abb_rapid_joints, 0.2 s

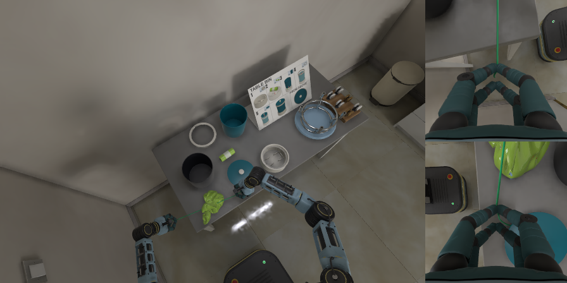R joints 49 37 -52 76 76 -80 28, 544 -181 63, 2 38 -93, 100 -4 0, 0, tips 19 -2 132, 19 7 132, -19 5 132, -19 -4 132. L joints 66 30 -72 46 97 -72 -4, 611 208 63, 5 -44 -90, -97 18 -14, 0, tips 18 5 131, 19 -4 132, -19 -5 131, -19 4 132. Torso joints 668. Base. Camera 367 -28 1313, 38 -14 -91, -52 -85 -9
T_ROB_R: MoveAbsJ [48.8,37.0,-51.5,76.1,75.9,-80.4,28.1], vmax, fine, tool0;
T_ROB_R: g_MoveTo 0.0;
T_ROB_R: Set_thumb [18.8,-2.5,131.6];
T_ROB_R: Set_index [18.6,7.3,131.7];
T_ROB_R: Set_middle [-18.6,4.6,131.9];
T_ROB_R: Set_ring [-18.6,-4.5,131.7];
T_ROB_L: MoveAbsJ [66.2,30.2,-71.6,46.1,96.7,-72.1,-4.0], vmax, fine, tool0;
T_ROB_L: g_MoveTo 0.0;
T_ROB_L: Set_thumb [18.2,5.3,131.2];
T_ROB_L: Set_index [18.6,-4.3,131.6];
T_ROB_L: Set_middle [-18.6,-5.4,131.2];
T_ROB_L: Set_ring [-18.6,3.7,131.7];
Set_torso [668.3];
Set_base [0.0,0.0,0.0];

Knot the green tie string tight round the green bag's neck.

T_ROB_R: MoveAbsJ [48.6,37.5,-51.3,76.2,76.1,-80.5,27.8], vmax, fine, tool0;
T_ROB_R: Set_thumb [18.8,26.5,110.7];
T_ROB_R: Set_index [18.6,-33.7,98.7];
T_ROB_R: Set_middle [-18.6,-35.3,97.9];
T_ROB_R: Set_ring [-18.6,34.5,97.8];
T_ROB_L: MoveAbsJ [66.4,30.1,-71.5,45.2,96.7,-72.3,-4.7], vmax, fine, tool0;
T_ROB_L: Set_thumb [18.4,-23.7,111.6];
T_ROB_L: Set_index [18.6,35.7,97.6];
T_ROB_L: Set_middle [-18.6,32.7,98.9];
T_ROB_L: Set_ring [-18.6,-36.2,97.7];
